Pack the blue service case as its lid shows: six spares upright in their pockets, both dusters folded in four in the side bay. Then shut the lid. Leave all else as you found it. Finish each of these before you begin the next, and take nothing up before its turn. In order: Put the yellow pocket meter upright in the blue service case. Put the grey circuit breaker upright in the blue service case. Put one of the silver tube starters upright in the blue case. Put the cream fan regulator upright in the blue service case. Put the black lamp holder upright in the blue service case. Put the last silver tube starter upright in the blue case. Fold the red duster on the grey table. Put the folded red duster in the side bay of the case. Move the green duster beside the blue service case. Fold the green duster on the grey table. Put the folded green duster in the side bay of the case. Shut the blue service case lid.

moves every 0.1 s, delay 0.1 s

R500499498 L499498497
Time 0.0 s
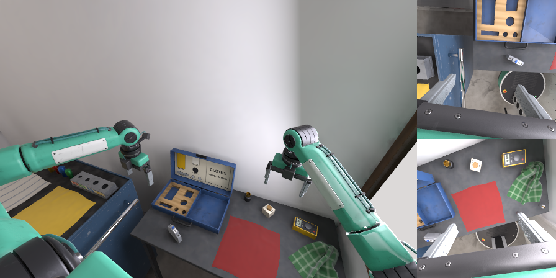C534 R564625360499600500587500451110e595607280 L426633380499600500587501451110e361569314 E530534

E490505
E465518
E433535
E408548
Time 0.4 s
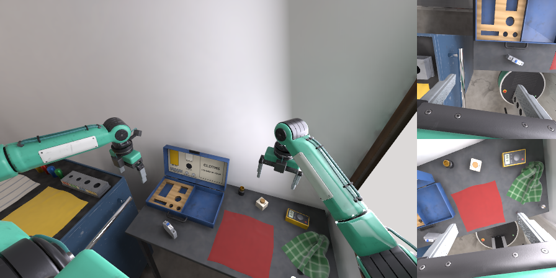C536 R554624365499600500591500458110e591606287 L415632374499600500591501458110e355568303 E525536

E402552
E417544
E448528
hold
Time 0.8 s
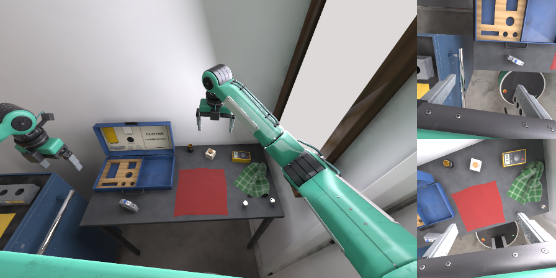C547 R503621379500600500600500492110e565602318 L370628338499600500600501492110e338564251 E505547

hold
hold
hold
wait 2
B500501501
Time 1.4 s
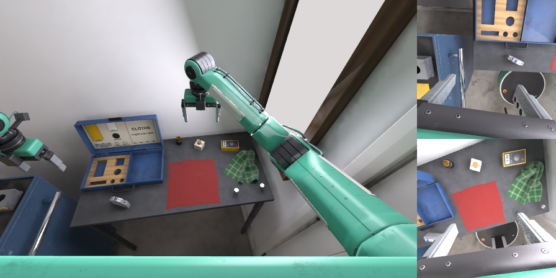C549 R490620379500600500600500501110e557602324 L361628327499600500600501501110e337563238 E500549

B501506505
R501499499 B504514514
B506524523
B508534532
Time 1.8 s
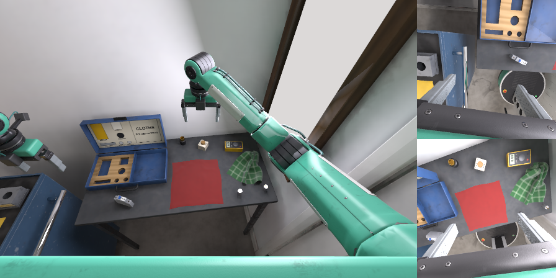C549 R489620380499600500600501501110e557602324 L360627327499600500600501501110e336563239 E500549

B509543540
B511550547
B512555552
B512559556
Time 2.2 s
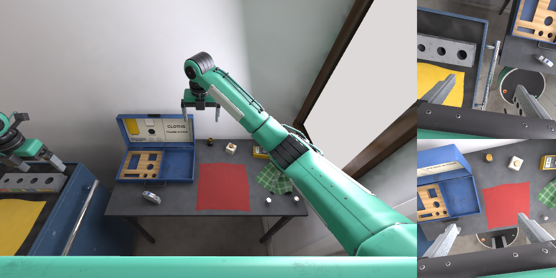C549 R490620379499600500600501501110e561601322 L360628327499600500600501501110e340564240 E500549

B512560557
B512561558
B512560558
B511557555
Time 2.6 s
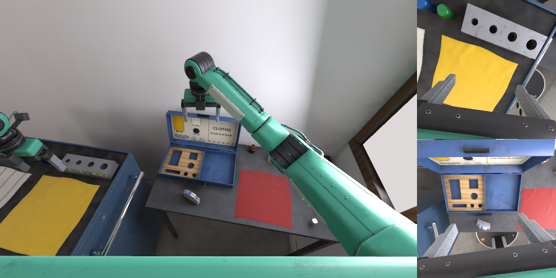C549 R490620379500600500600500501110e562601322 L361628327499600500600501501110e340564240 E500549

B511552549
B510546544
L503497496 B509539537
B507530529
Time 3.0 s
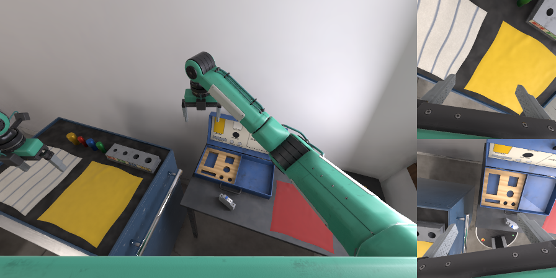C549 R491620379500600500600500501110e562602323 L362628327500600500600500501110e340563239 E500549

B505521520
B502510510
hold
hold
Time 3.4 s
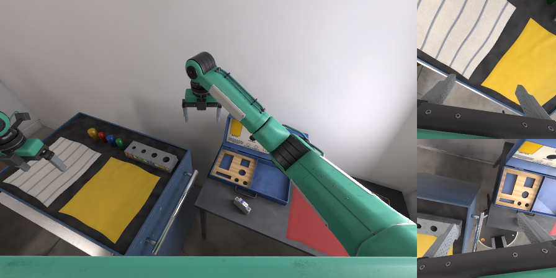C549 R491620379500600500600500501110e559602324 L362628327500600500600500501110e338563238 E500549

hold
hold
hold
hold
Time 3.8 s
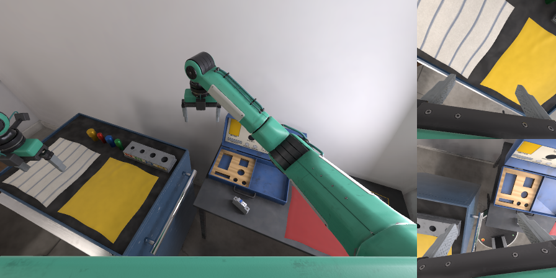C549 R490620379500600500600500501110e557602325 L361628327499600500600501501110e336563238 E500549

hold
hold
hold
R503500498
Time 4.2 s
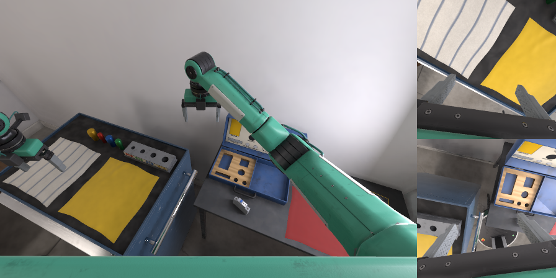C549 R490620379500600500600500501110e557602325 L361628327499600500600501501110e337563238 E500549

R513503496500498500500e517498501
R527507493500496500500e537495502
R542512491500494500500e554492500
R551515488500493500496e563488497
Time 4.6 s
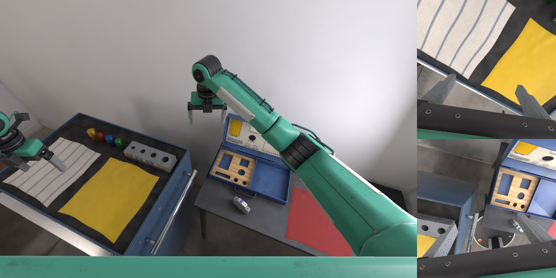C549 R496622378500600500600500504110e565601325 L361628327499600500600501501110e337563238 E500549

R554516487500493500500e565484494
R553516487500492500500e562481491
R553516487499492500500e555489485
R552516487499492501500e547499479
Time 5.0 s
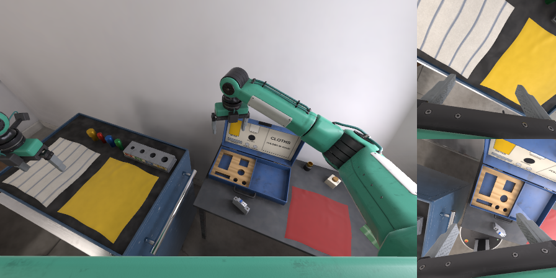C549 R520630373500600501599500516106e592595322 L361627327499600500600501501110e336563238 E500549

R553517487499493501500e543503475
R554516487499493500496
R554516487500492500500
R553516487500492500500
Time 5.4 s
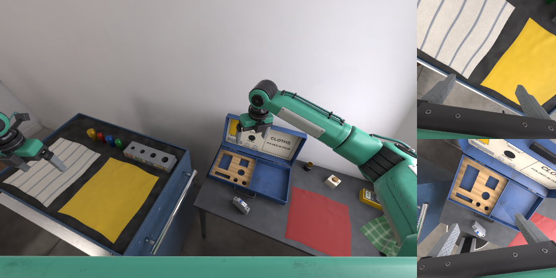C549 R542637368499600500596501527102e613595312 L361628327499600500600501501110e336563238 E500549

R553517487500493499500
R552516487500493499497
R552517487500492500500
R553516487500492500500
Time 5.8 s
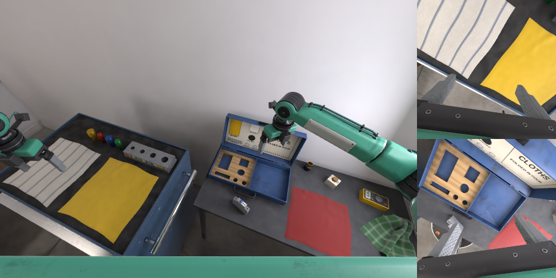C549 R564644363500600500593500538099e628594299 L360628328499600500600501501110e336563238 E500549

R554516487500492500500
R552516487500493500497e525488471
R552517487500493500507
R553517487500492500500
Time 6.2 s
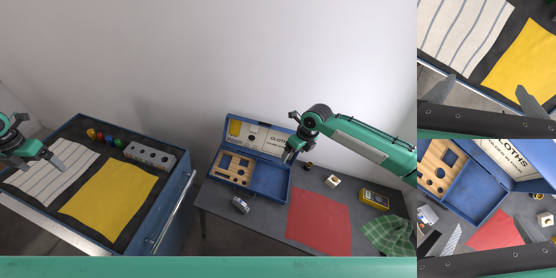C549 R587652359500600500588500548096e641590285 L360628328499600500600501501110e336563238 E500549

R553516487500492500500
R553516487500493499497
R553516487500493499500
R552516487500492500500
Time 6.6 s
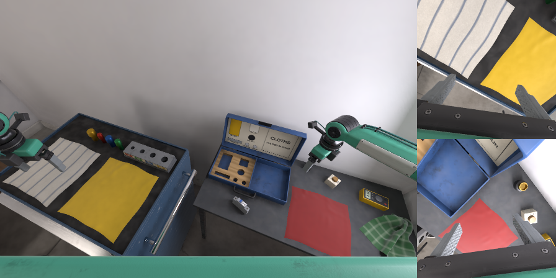C549 R609659354500600500582500558093e649585273 L360628328499600500600501501110e336563238 E500549

R552516487500492500500
R551516487500493500500
R552516487500493500500
R552516487500492499496
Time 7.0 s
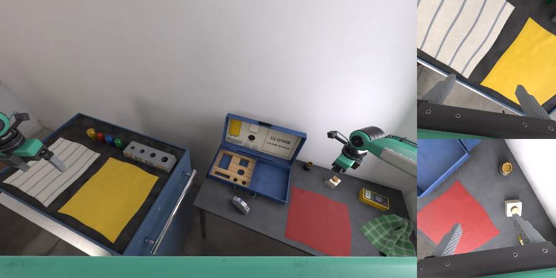C549 R632667349499600500574501567093e653581264 L360628328499600500600501501110e336563238 E500549

R552516487500492499500
R552517487500493500500
R551516487500493500500e501498498
R552515487500493500497
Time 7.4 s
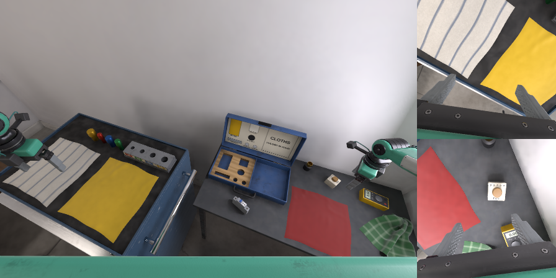C549 R654674344499600500566501575089e655580260 L360628328499600500600501501110e336563238 E500549

R551515488500492499507
R551517487500492499500
R550516487500493500500
R548515487500493500500
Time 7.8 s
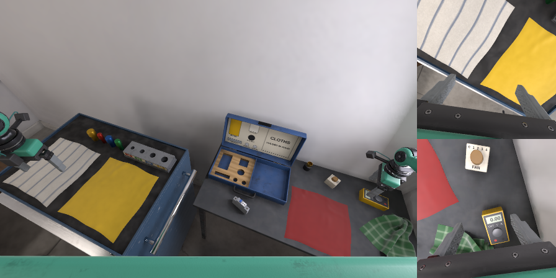C549 R676682339500600500557501582086e654582260 L360628328499600500600501501110e336563238 E500549

R538513490500494499500
R526510494501496499503
R514505496
R504500498500499500495
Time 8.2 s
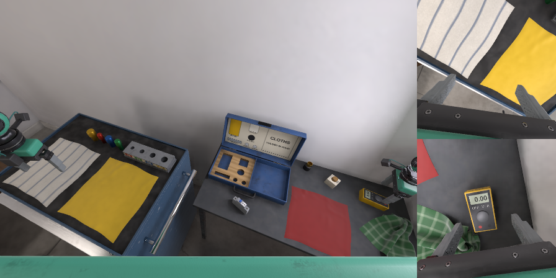C549 R690687336500600500551500586089e651588264 L360627328499600500600501501110e335563238 E500549

hold
hold
hold
hold
hold
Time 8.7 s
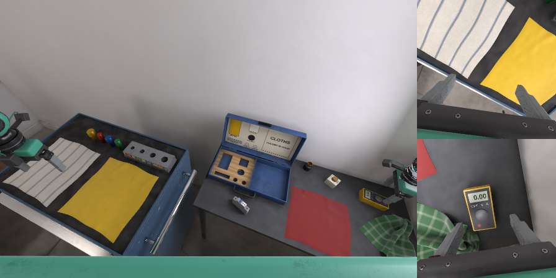C549 R692687336499600500551500586084e651588265 L360628328499600500600501501110e336563238 E500549

R499499499
R498498498
hold
hold
R500499499
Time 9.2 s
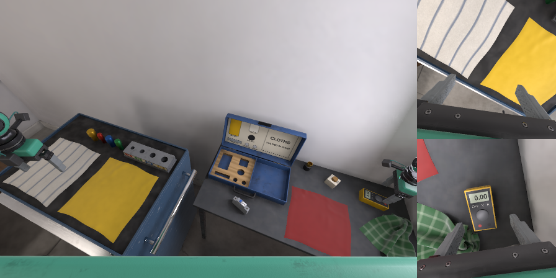C549 R691687336500600500551500586084e651588264 L360628328499600500600501501110e336563238 E500549

hold
R498500499
R492506497
R487514494
R489523495
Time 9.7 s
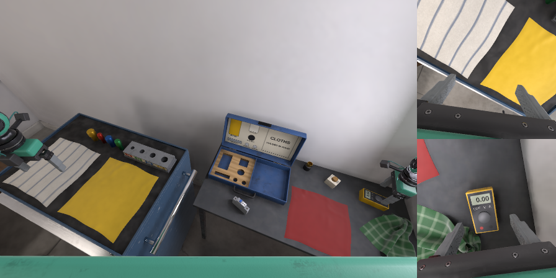C549 R690688336499600500551500586084e651588264 L360628328499600500600501501110e336563238 E500549

R496529498
R499526499
R499517499
R500507499
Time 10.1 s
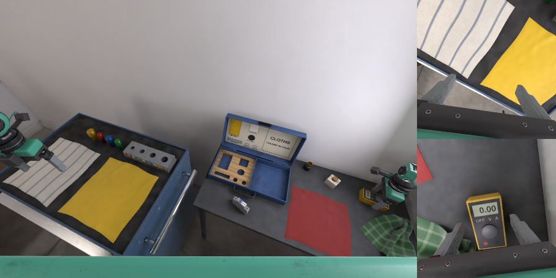C549 R688700334499600500551501586084e647595266 L360628328499600500600501501110e336563238 E500549

R500501499
R500498499
R499499499500500499460
R500499499500500499460
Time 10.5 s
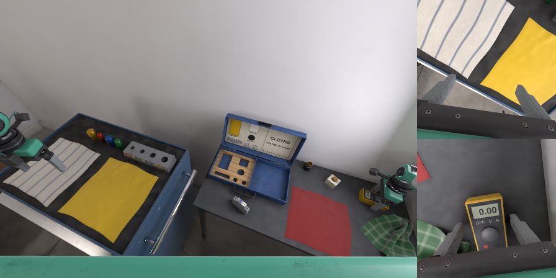C549 R688701335500600500551500586082e646596267 L360628328499600500600501501110e336563238 E500549

R500499499500500500460
R500499499500500500460
R499499499500500500490
R500499499500500500490
R500499499500500500490
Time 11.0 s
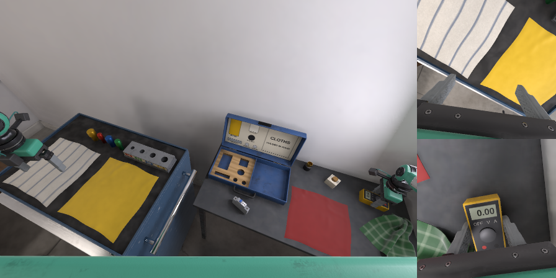C549 R688701334500600500551500586055e646596267 L360628328499600500600501501110e336563238 E500549

hold
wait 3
R500484499
R497470499500501500500e514476489
R486461499500503500500
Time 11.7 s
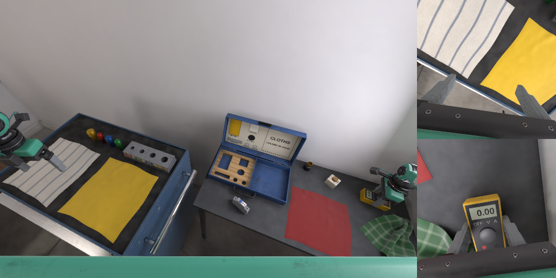C549 R687699334500600500551500586055e647595266 L360628328499600500600501501110e336563238 E500549

R470463498500506500500
R456476497501509500500
R446490498501511501500
R443499501500512501500
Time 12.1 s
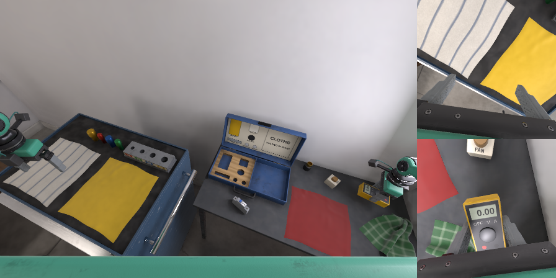C549 R673686334501600500559499580055e655581257 L360628328499600500600501501110e336562239 E500549

R442500506500513501500
R444499511500513501500
R445499514500513501500
R445499517500513500500e492513518
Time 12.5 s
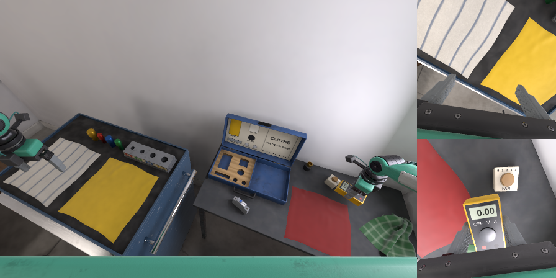C549 R649686337500600500574500568055e655581257 L360628328499600500600501501110e336562238 E500549

R446499520500513500500
R446499520500513500500
R447499519501513500500
R447498520501513500500
